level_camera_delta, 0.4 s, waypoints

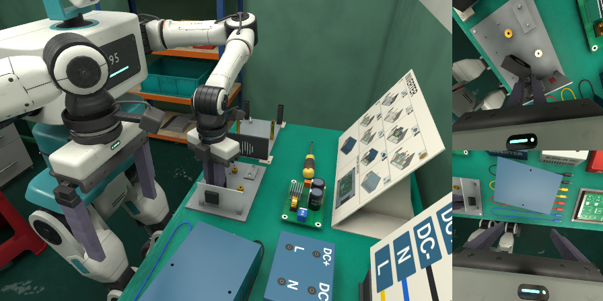R -175 372 345, 0 100 0, -37 0 -93, 128. L -43 541 598, -1 100 0, 77 0 -64, 19. Base. Camera 579, -1 57 82, 100 3 0

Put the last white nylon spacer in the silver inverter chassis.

R500500500 L500511500500500500490
